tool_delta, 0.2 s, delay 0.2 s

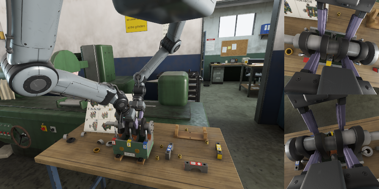R -69 388 790, -19 72 -66, -96 0 28, 62. L -86 382 735, 14 87 48, 96 0 -29, 62. Base. Camera 1370, -1 28 96, 100 5 0

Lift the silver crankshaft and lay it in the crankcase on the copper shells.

R500497500503502499490 L503493504503503498491 B500500500
